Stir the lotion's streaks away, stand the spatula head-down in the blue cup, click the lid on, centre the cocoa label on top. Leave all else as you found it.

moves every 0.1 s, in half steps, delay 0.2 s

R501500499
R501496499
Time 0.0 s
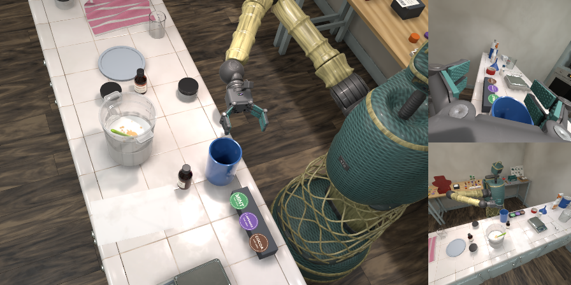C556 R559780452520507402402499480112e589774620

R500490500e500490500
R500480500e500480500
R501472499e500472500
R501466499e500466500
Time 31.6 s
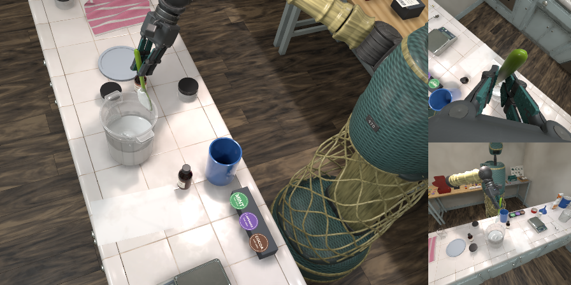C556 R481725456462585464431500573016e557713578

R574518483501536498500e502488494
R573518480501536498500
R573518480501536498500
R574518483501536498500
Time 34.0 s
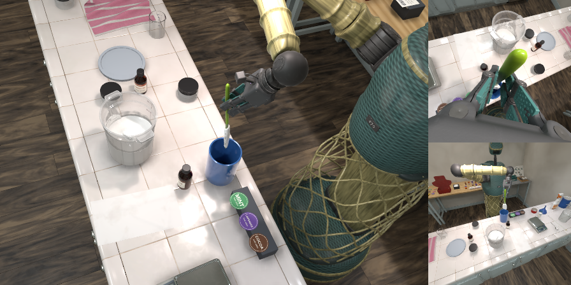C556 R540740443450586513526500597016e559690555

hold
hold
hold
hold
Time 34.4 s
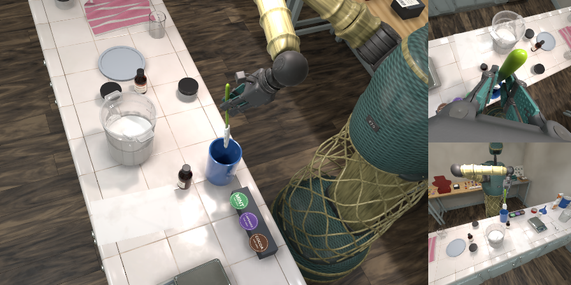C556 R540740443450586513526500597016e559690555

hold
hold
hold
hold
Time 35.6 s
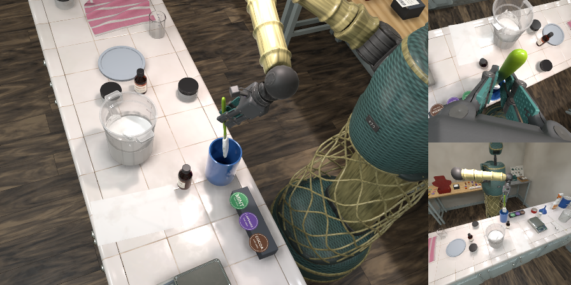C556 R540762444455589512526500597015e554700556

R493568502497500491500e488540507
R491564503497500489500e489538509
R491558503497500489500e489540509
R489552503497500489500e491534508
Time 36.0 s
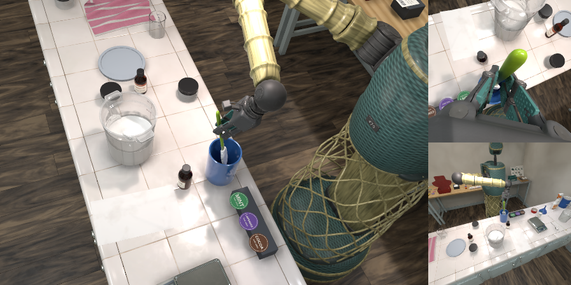C556 R539776444460591511526500597016e551708557

R489544503497500489500
R491534501497500491500
R496522501497500495500
R498512501499500498529
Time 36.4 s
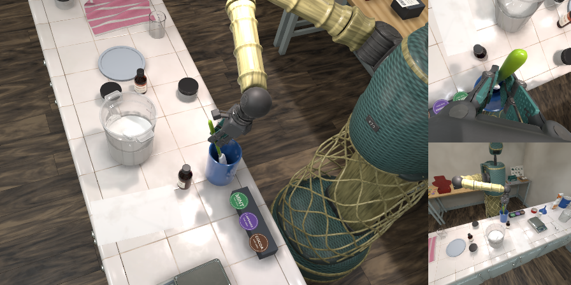C556 R536787445468594509526500597016e550715559

R500506500
hold
hold
hold
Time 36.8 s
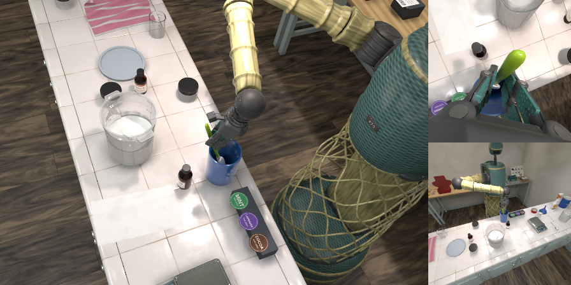C556 R535790445470595508526500597041e550716559

hold
hold
hold
hold
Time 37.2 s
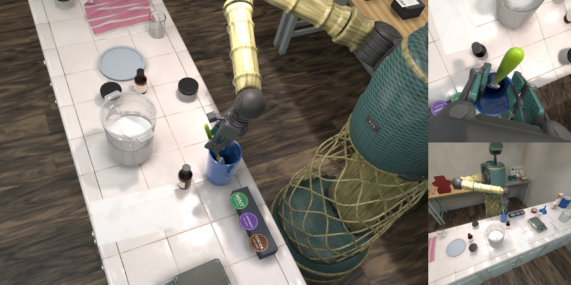C556 R535790445470595508526500597045e550716559

hold
hold
hold
hold
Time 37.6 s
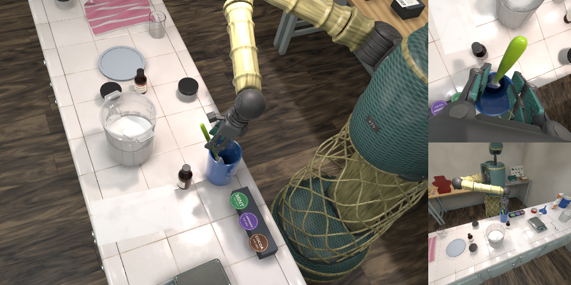C556 R535790445470595508526500597045e550716559

hold
hold
R511492497
R523484494
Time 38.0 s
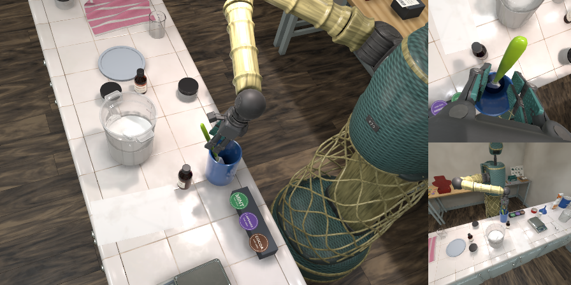C556 R535790445470595508526500597045e550716559

R541470489
R553458485500498500500
R549444490502494501500
R537434501504488499500e510470501
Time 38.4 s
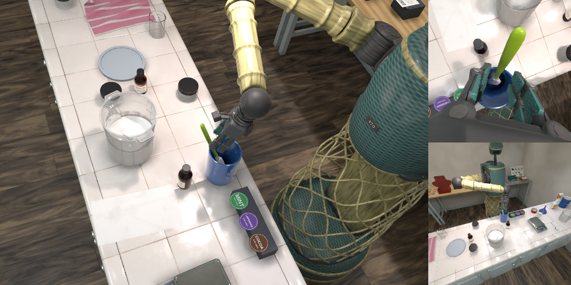C556 R542785444470595508526500597045e550712557

R518424516508482500500e514470517
R498418527510476503500e520466531
R482418538510470503500e524472545
R473424548511468504500e525482556
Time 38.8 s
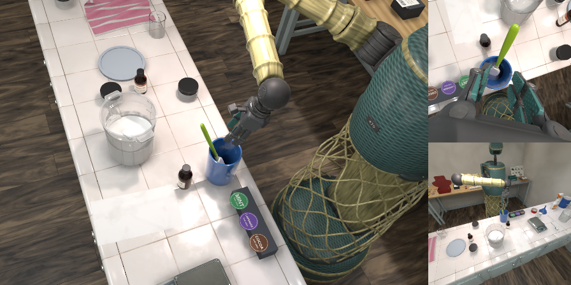C556 R548770445468594508515497599045e554705561

R464444562512468502500
R455462572511468504500
R450480581511468504500
R448492589513466504500
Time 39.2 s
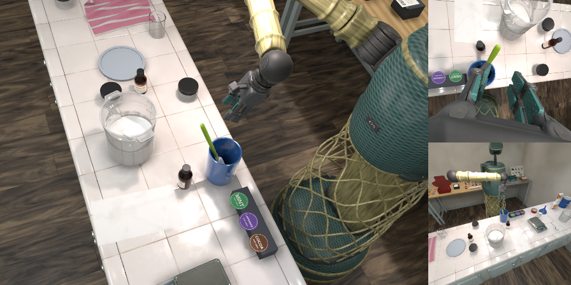C556 R540755459464593507488488599045e559703575

R447498591513466504500e531538589
R445498590511468504500e534542586
R445500590511468504500e539540583
R445500590511468505500e542540580
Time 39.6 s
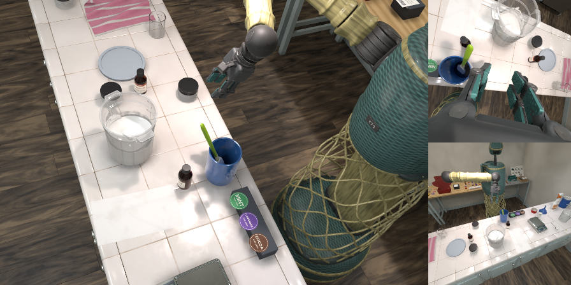C556 R530754476460592505467480592045e567710595

R447500591513466506500e544540576
R447502591513466504503e543542570
R448506587511468504500
R448510587511468504500
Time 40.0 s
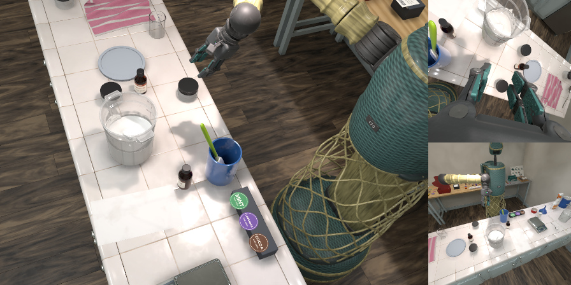C556 R518754497456590503446471579045e576719611

R451516583511466504500
R452522582513466506500
R453528578513468506500
R454534574511468504500
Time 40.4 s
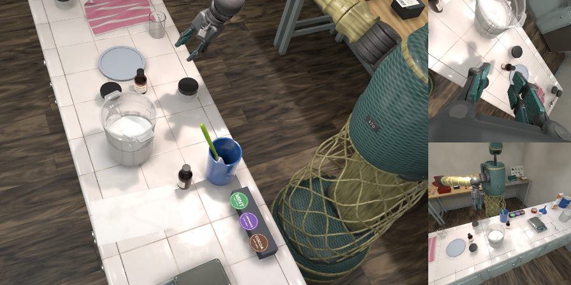C556 R505758518453588498427463557048e586728624

R454540574511466504500
R459546571511466504500
R460552569511468505500
R461556565511468505500
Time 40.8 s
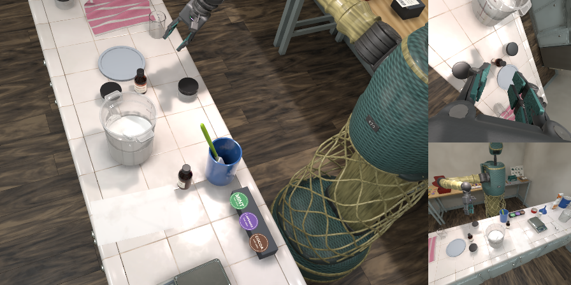C556 R495767535452588494416457534048e595736632

R462562564511466504500
R464568562511466504500
R465574560511466505500
R467578559511466505500
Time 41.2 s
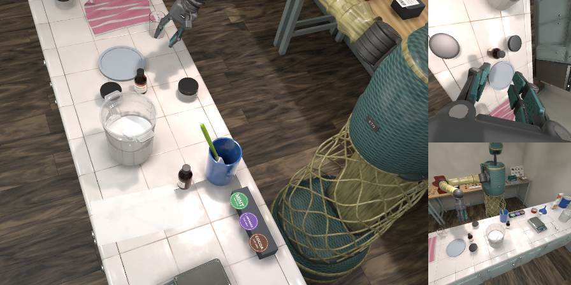C556 R487779547452587489412453511048e601742637

R468580557511468504500
R468580555511468504503
R471572548511470505503
R478558539509476505500
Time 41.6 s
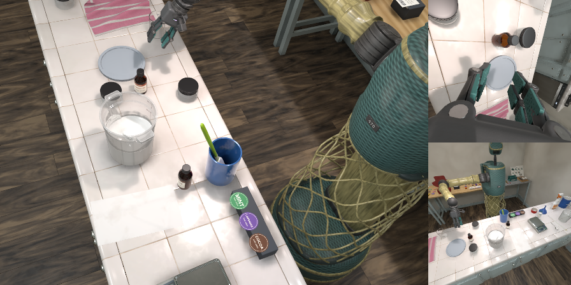C556 R479796561453587484414451485049e605746639

R485542527508484502500
R492522512504490501500
R498506501
hold
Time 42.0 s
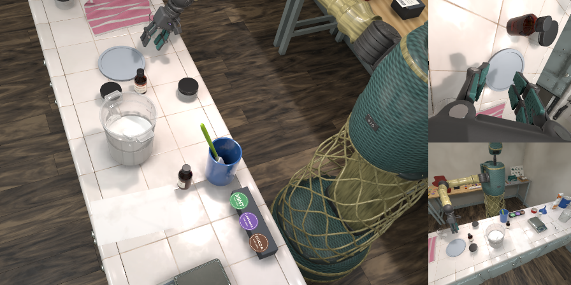C556 R474809570454587481419450468051e605747639

hold
R505496491
hold
hold
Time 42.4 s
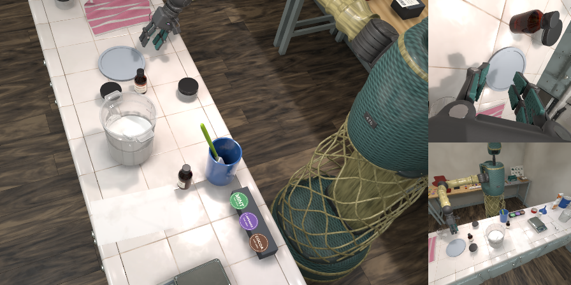C556 R473809570454587481419450468051e604747639

R505498489
R506498487
R505498489
R504498493
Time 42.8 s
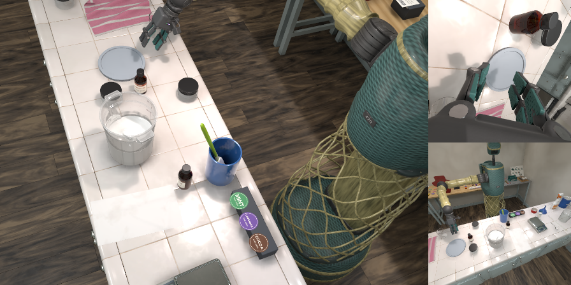C556 R474809569454587481420450468051e604747639

hold
hold
hold
R496516505
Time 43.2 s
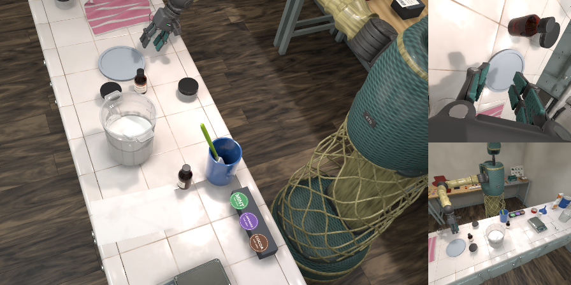C556 R474808568453587482420450468051e604747639

R492532512
R487552521
R483568528
R482568524500498500500
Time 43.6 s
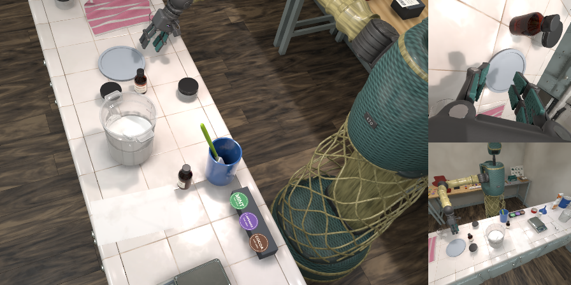C556 R473812569454587482420450468051e603747639

R482562518
R483552507
R484542497
R478524489e472502483
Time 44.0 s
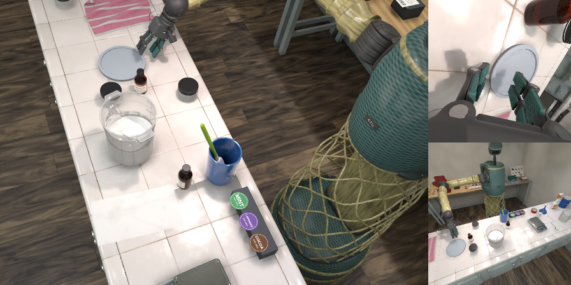C556 R469826574454587481420450467051e600747636

R467508484
R455502478
R444498472
R438498469
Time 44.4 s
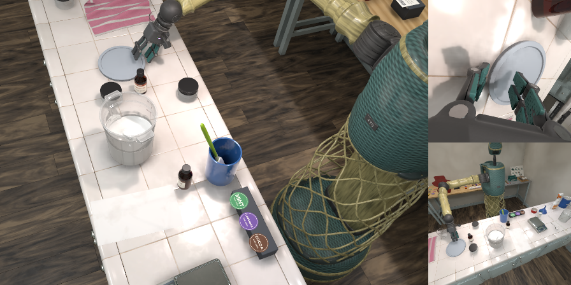C556 R463831572454587481420450467051e592746631

R437496466
R437494466
R437496466e442506443
R437498466
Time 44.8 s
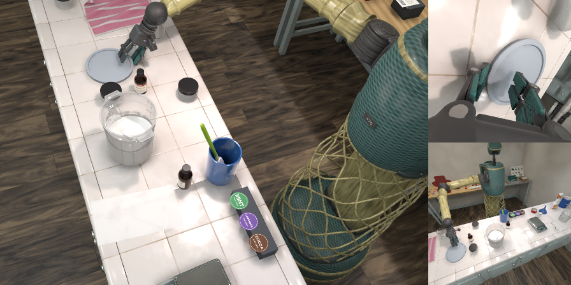C556 R448831566454587481420450467051e579743619

R439500467
R442498470
R449498474
R460500479
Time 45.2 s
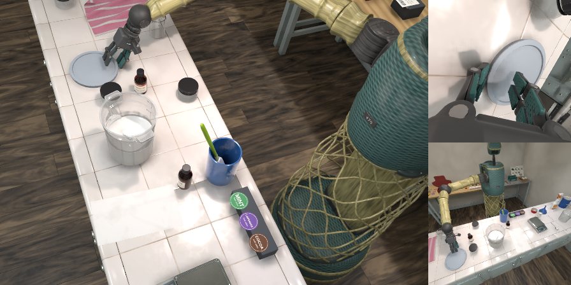C556 R432831559454587481420450467051e568743606

R469502484
R478502491
R489502496
R494506500
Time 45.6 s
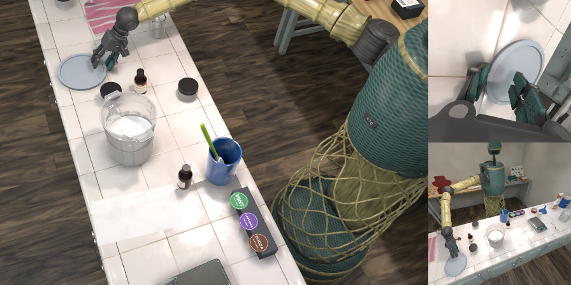C556 R425830556454587481420450467051e562745598

hold
R495506503499500502497
hold
R495506503
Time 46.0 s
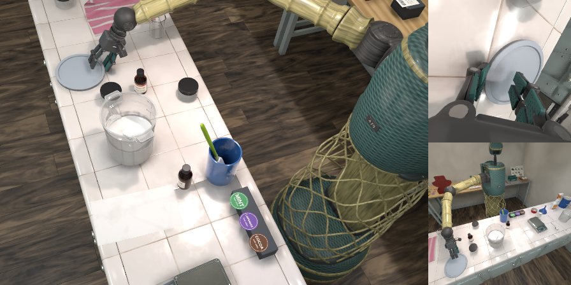C556 R425830555454587482420451467052e562746597

hold
R497506497499500502500
hold
hold
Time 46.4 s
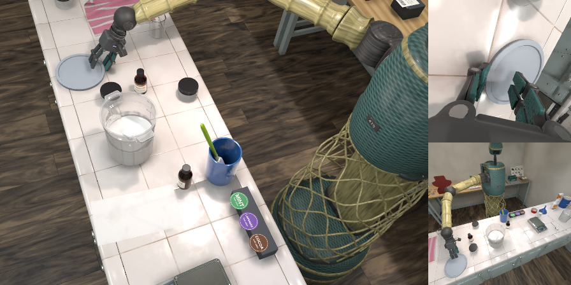C556 R425830556454587482419451467050e562746597

R497492497497500510500
R497478497493500517500
R497458495489500524500
R495444494489500530500
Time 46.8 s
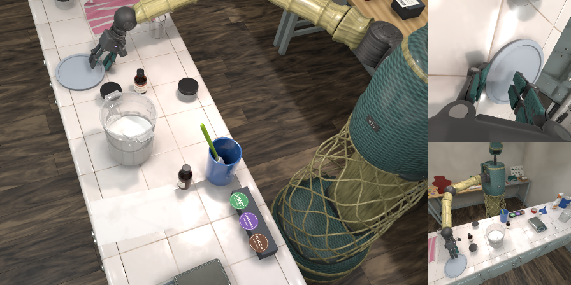C556 R425829556451585481421448468051e564745601

R494438492485500535500
R491438489484498537500
R485440489484498537500
R481444488484500537500
